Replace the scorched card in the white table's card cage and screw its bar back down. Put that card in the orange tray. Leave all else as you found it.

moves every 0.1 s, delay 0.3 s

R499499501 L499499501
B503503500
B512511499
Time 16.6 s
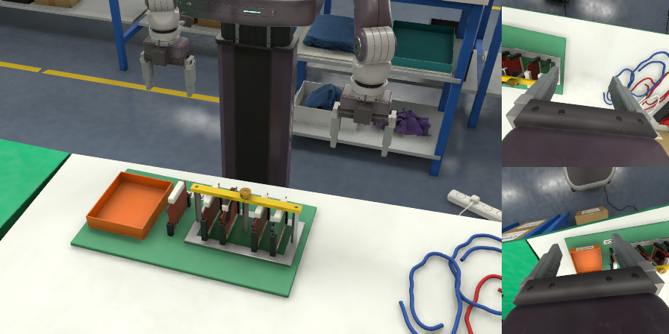C538 R451674544500600499595500470094e450551567 L555674485500600500595500470094e547562528

B523521499
B533531499
R503501495 L503503495 B540537498
B543540498
B541538498
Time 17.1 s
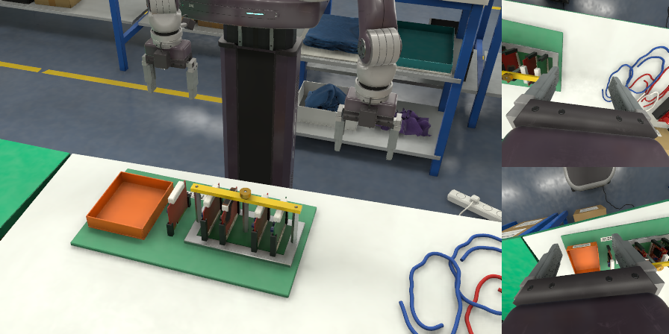C538 R454674538500600499595499470094e452551561 L558673478500600499595499470094e550563522

B537535498
B529527499
B519517499
hold
hold
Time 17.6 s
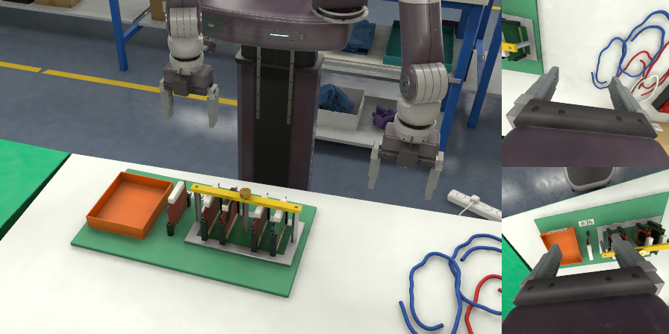C538 R467675511500600500595500469094e464551536 L570675450500600500595500469094e561562497

hold
hold
hold
hold
hold
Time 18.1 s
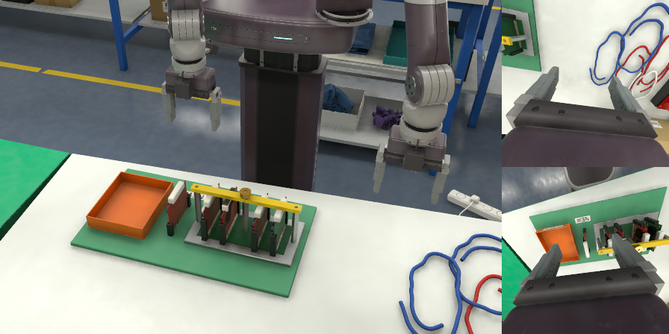C538 R468674509500600499595500469094e466551531 L571674448500600499595500469094e564562491

hold
hold
hold
R505502494500511500460
R512506486500524500460
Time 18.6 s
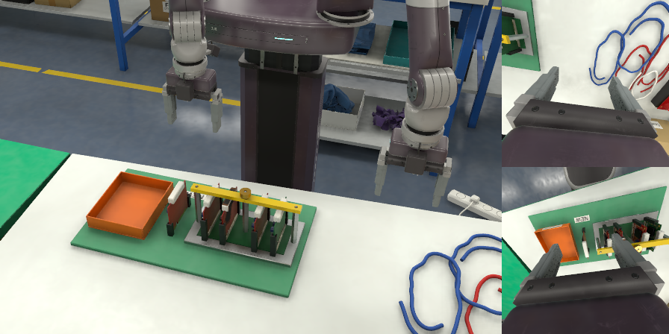C538 R468674508500600499595500469094e467551531 L571674447500600500595500469094e564562491

R519509479500538500460
R523512474500548500481
R526513471499553500500
R526513470499554500500
R526513469499555500500
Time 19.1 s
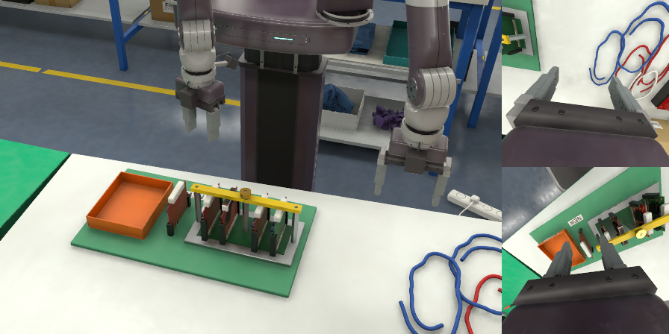C538 R474677501500600500575500434042e470554527 L571674447500600500595500469094e564563491

R527513469499555500500
R527513470499554500500
R525512471499552500500
R520509477499542500500
R515506484499530499500
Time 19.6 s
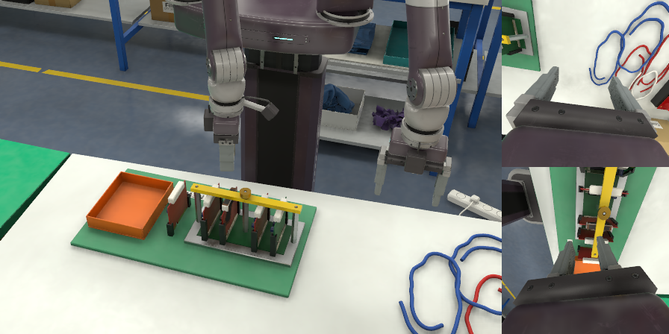C538 R488685485499600501486501401042e479566520 L571674447500600500595500469094e564562491

R507503492498516499500
hold
hold
hold
R500499501
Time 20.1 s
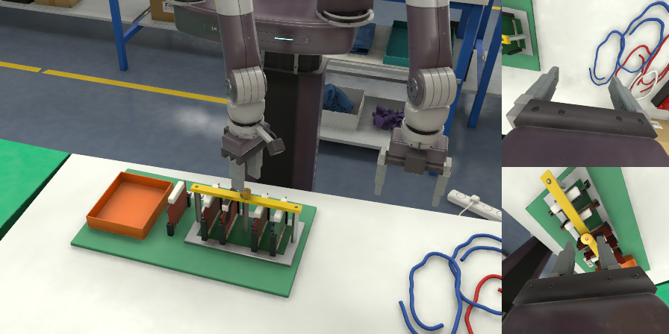C538 R497689476500600500435500424042e484575515 L571674447500600500595500469094e564562491

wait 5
R499499502
hold
R499499502
hold
hold
R499507501
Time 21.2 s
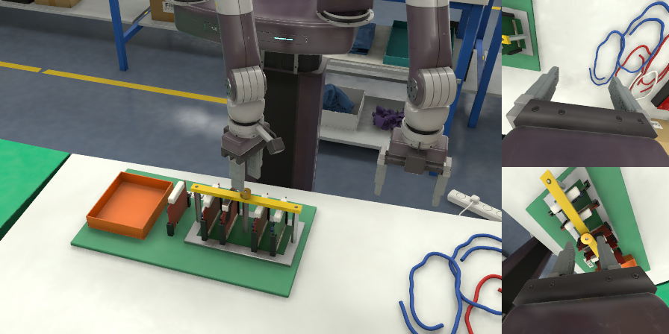C538 R496689476500600500435500424042e484575516 L571674447500600500595500469094e564562491

R499516500
R498521500
R499519500500501500500
R499511500
R499503501500500500500
hold
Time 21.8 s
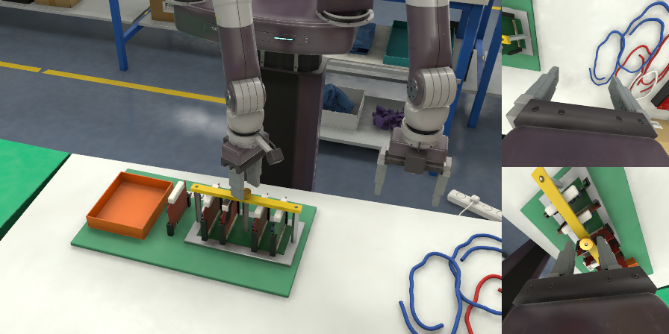C538 R496696475500600500435500424042e484580514 L571674447500600500595500469094e564562491

hold
R500499501500500500472
hold
hold
hold
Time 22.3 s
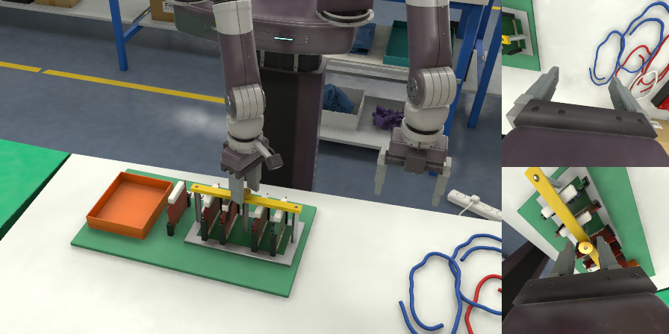C538 R496697475500600500435500424042e485583513 L571674447500600500595500469094e564562491

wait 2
R500499502500484500500
R500499502500466499500
R500499502500452499500
R500499502500445499500
R500499502500440499500
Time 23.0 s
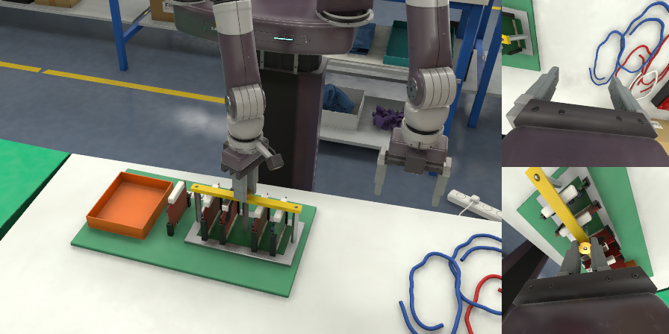C538 R496697475500600500441500419022e485583513 L571674447500600500595500469094e564562491

R500499502500440499500
R500499502501440499500
R500499503501440499500
R500499503501440499500
R500499503501440499500
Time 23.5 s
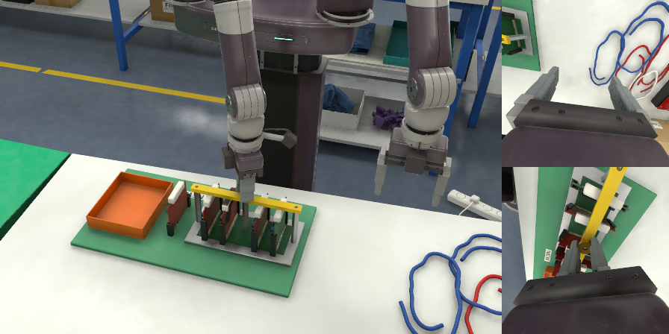C538 R496697475499600499534500406022e485583513 L571674447500600500595500469094e564562491

R500499503501439499500
R500499503501440499500
R499499503501441500500
R499499503501441500500
R499499503501439500500
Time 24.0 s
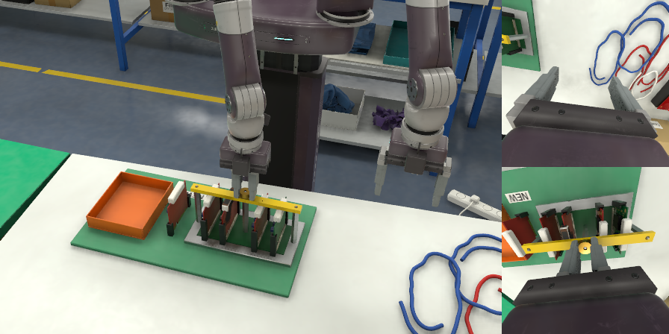C538 R496697475500600499600500498022e485583513 L571674447500600500595500469094e564562491

R499499503501440500500
R499499503501440500500
R499499503501441500500
R499499503501440500500
R499499502501440500500
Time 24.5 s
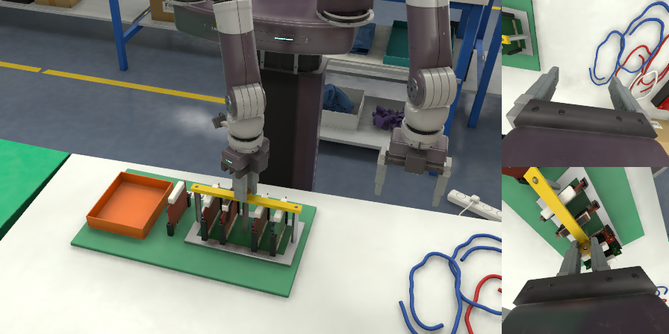C538 R496697475500600499558501581022e485583514 L571674447500600500595500469094e564562491

R499499502501441500500
R499499502501440500500
R499499502501441500500
R499499502501442500500
R499499502501447500500
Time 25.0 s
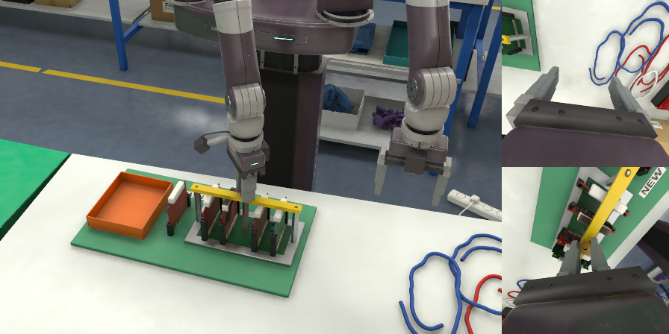C538 R496697475500600499446501584022e485583514 L571674447500600500595500469094e564562491

R499499502500457500500
R499499502500475500500
hold
hold
hold
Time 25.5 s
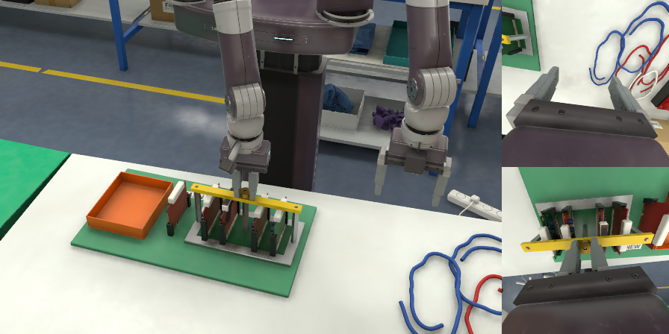C538 R496697475500600500401500515022e485583514 L571674447500600500595500469094e564562491

R499499502500500500510
hold
hold
hold
R500499500500509500500
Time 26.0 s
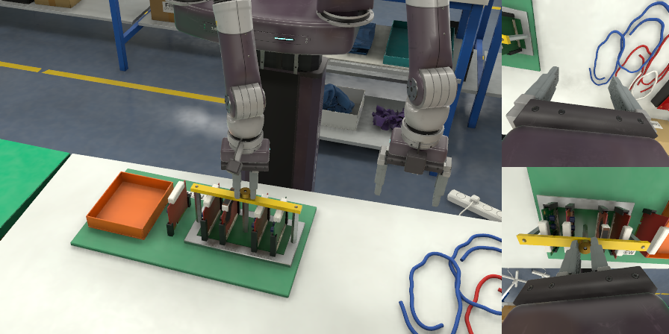C538 R496697475500600500400500506032e485583514 L571674447500600500595500469094e564562491

R500499500500525500500
R500499501500541500500
R499499501500553500500
R499499501500559501500
R499499501500561501500
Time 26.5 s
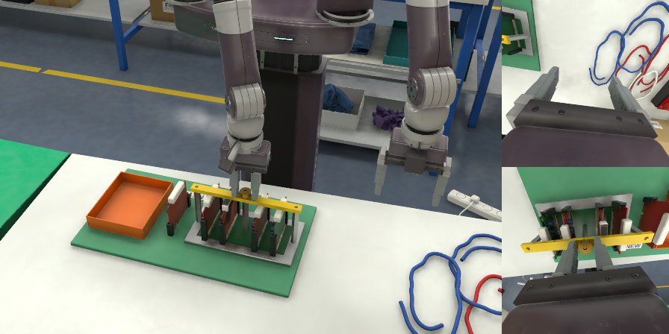C538 R496697475500600500404500530032e485583514 L571674447500600500595500469094e564562491

R500499502500561501500
R500499501500562500500
R500499501499561500500
R499499501500561501500
R499499502500560501500
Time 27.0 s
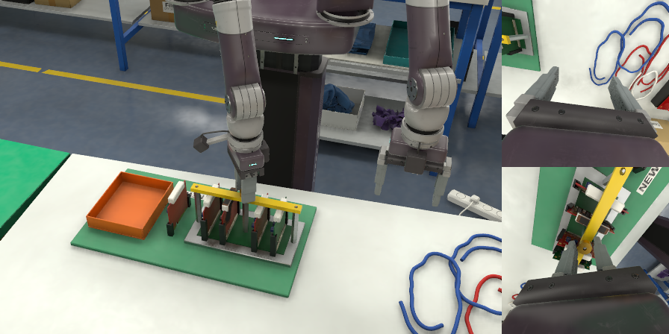C538 R496697475500600500481500598032e484583514 L571674447500600500595500469094e564562491

R499499501500561501500
R500499501500562500500
R500499501500561500500
R499499502500561500500
R499499502500561501500
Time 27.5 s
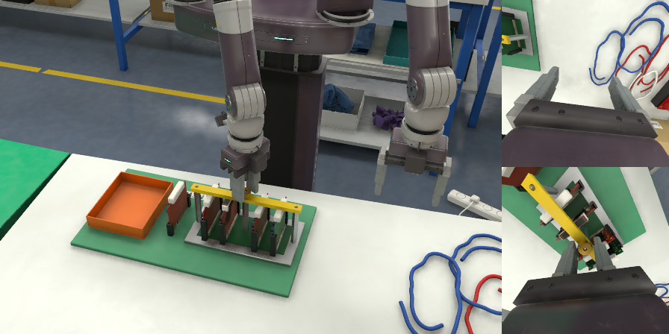C538 R496697475500600500579500561032e485583514 L571674447500600500595500469094e564562491

R499499501500561501500
R500499501499561501500e501499497 Le500501500
R500499501499561500500
R500499501499560500500
R499499501500561500500
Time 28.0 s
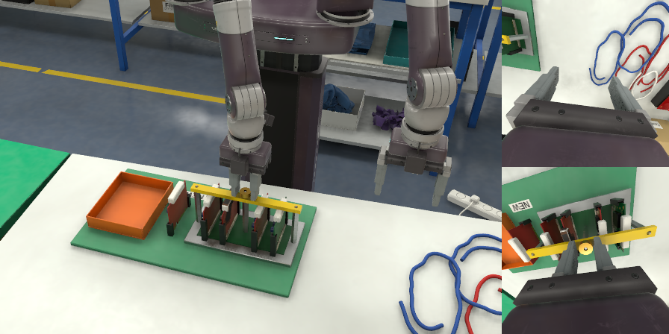C538 R496697475499600500584501446032e485583513 L571674447500600500595500469094e564562491

R499499501500562500500
R499499501500562501500
R499499501499561501500
R500499502499557501500
R500499502500549500500
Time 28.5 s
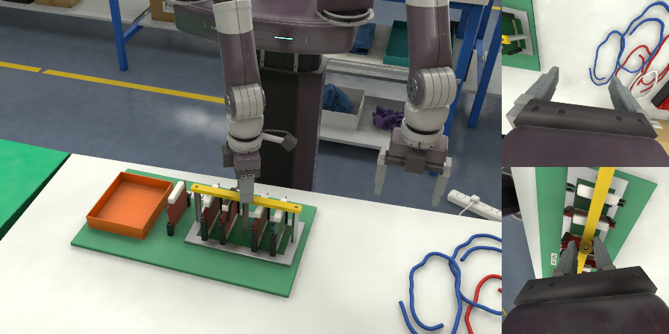C538 R496697475500600501500501400032e485582513 L571674447500600500595500469094e564562491

R500499501500535500500
R499499501500517500500
R499499501500504500482
hold
hold
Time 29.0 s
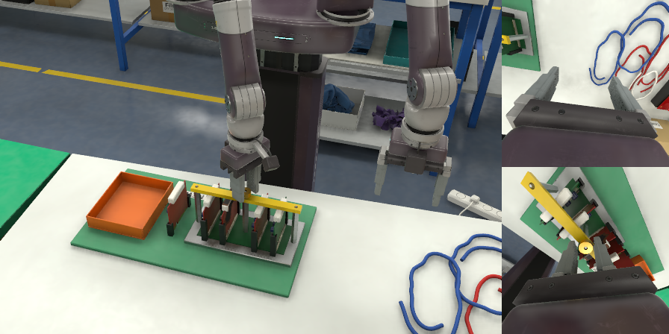C538 R496697475500600500425500434032e485583513 L571674447500600500595500469094e564562491

hold
R500499502499491500500
R500499502499475500500
R500499502500458500500
R500499502500446500500
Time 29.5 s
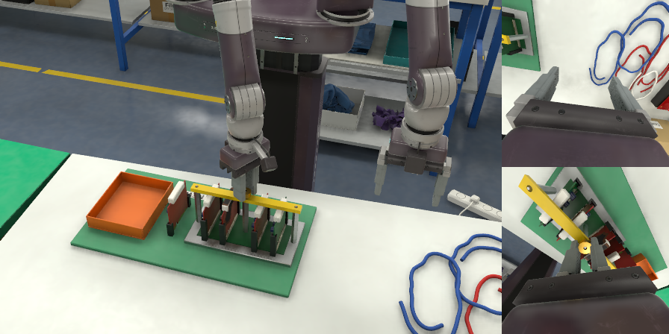C538 R496697475500600500426500433022e484583513 L571674447500600500595500469094e564562491

R500499502500440499500
R500499502500439499500
R500499502501438499500
R500499502501438499500
R500499502501438499500
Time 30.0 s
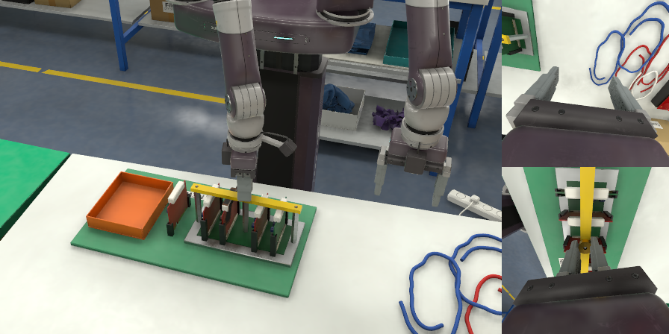C538 R496697475500600500501500400022e485582513 L571674447500600500595500469094e564562491

R500499503501438499500
R500499503501438499500
R500499503501438500500
R500499503501439500500
R499499503501439500500
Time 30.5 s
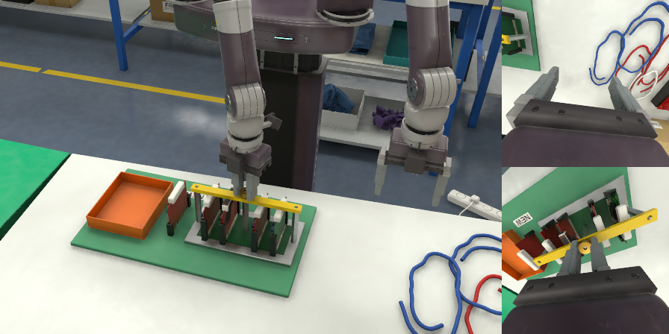C538 R496697475500600499594500467022e485582514 L571674447500600500595500469094e564562491

R499499503501438499500
R499499503501438500500
R499499503501438500500
R499499503501438500500
R499499503501439500500
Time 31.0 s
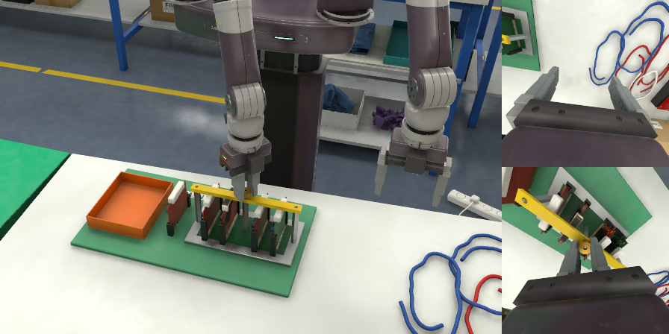C538 R496697475500600499579500561022e485582514 L571674447500600500595500469094e564562491

R499499502501438500500
R499499502501437500500
R499499502501438500500
R499499502501439500500
R499499502501439500500
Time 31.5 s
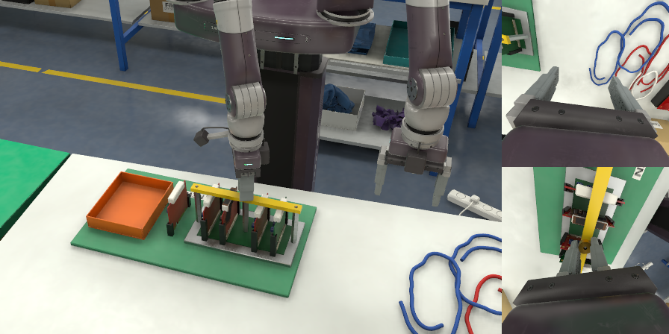C538 R496697475500600499479501598022e485582514 L571674447500600500595500469094e564562491

R499499502501444500500
R499499502501450500500
R499499502501465500500
R499499502501484500500
hold
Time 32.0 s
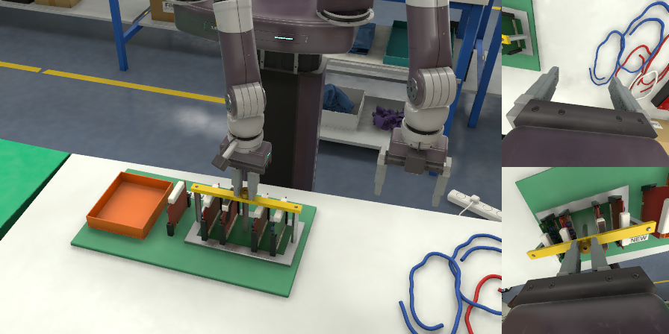C538 R496697475500600499404500529022e485582514 L571674447500600500595500469094e564562491

hold
R499499502500500500510
hold
hold
hold
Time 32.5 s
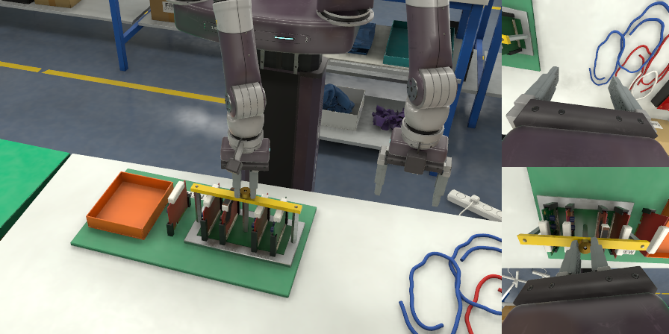C538 R496697475500600500400500507023e485582514 L571674447500600500595500469094e564562491

R500499500500503500500
R500499501500517500500
R500499501500533500500
R499499501500547500500
R499499501500556500500
R499499502500560500500
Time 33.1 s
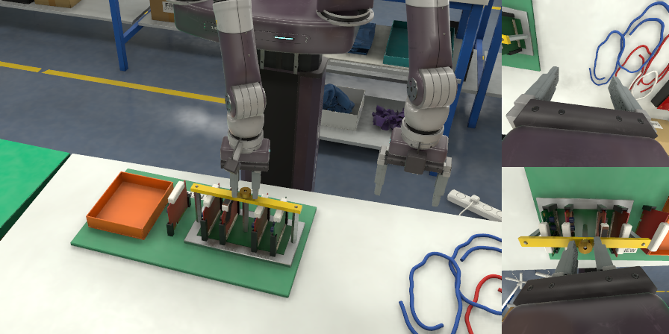C538 R496697475500600500401500516032e485582514 L571674447500600500595500469094e564562491

R499499501500562501500
R500499501500561501500
R500499501500562501500
R499499502500561501500
R499500502500561500500
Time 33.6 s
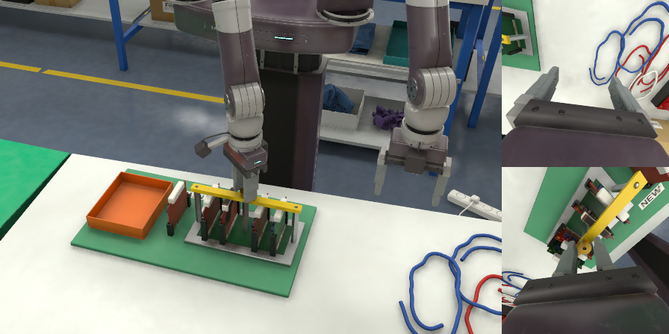C538 R496697475500600500459500591032e484582514 L571674447500600500595500469094e564562491

R500500501499561500500
R500499501500562501500
R499498501500562501500
R499499501500561500500
R499499502500561500500e500499496 Le500501500
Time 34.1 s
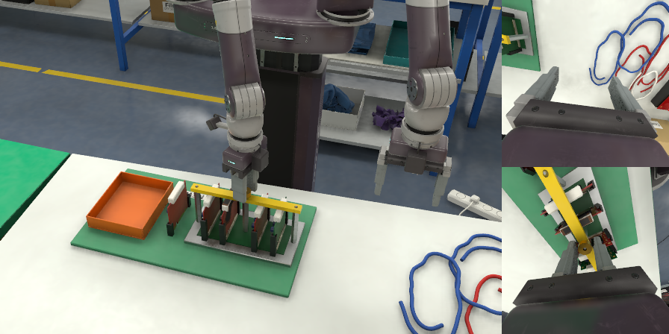C538 R496697475500600500563500577032e484583514 L571674447500600500595500469094e564562491

R499499502500561500500
R500499501499561501500
R500500501499561501500
R500499501499561500500
R499499501500561500500
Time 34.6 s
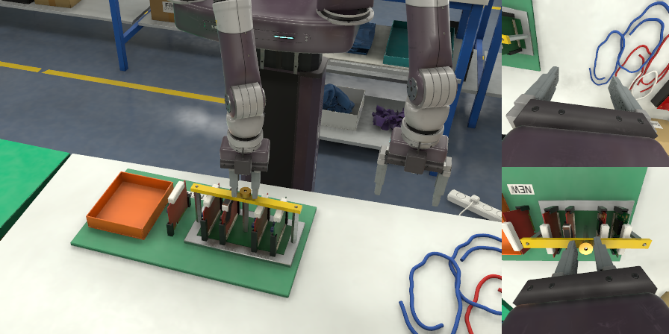C538 R496697475500600500597500477032e485582513 L571674447500600500595500469094e564563491

R499499501500561500500
R499499501500561500500
R500499502500561501500
R500499501500560501500
R500499501499553501500
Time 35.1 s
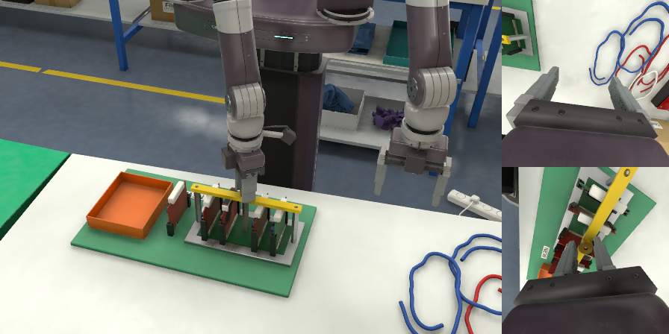C538 R496697475500600500522500403032e485582513 L571674447500600500595500469094e564563491

R499499502499543500500
R499499502500525500500
R499499501500509500482
hold
hold
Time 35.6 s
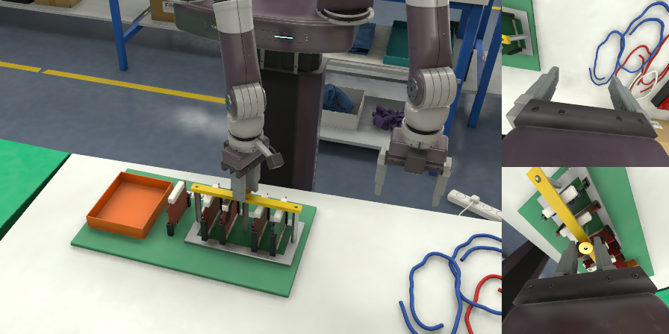C538 R496697475500600500431500428032e485582513 L571674447500600500595500469094e564563491

hold
R500499501500497500500
R500499501500483500500
R500499501500467500500
R500499501500452499500
